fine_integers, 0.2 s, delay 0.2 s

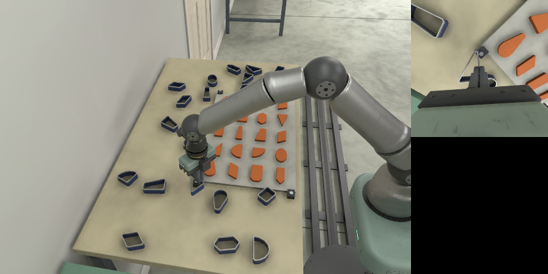R 637 23 68, 0 0 -100, -62 -78 0, 1. Base. Camera 449 691 915, 17 -70 -69, -98 -18 -5
63671,2324,6836,-29629,10341,-56,146,0,0,0

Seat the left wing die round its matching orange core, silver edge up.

61767,-3954,6898,-27663,14864,51,0,-1,1,0
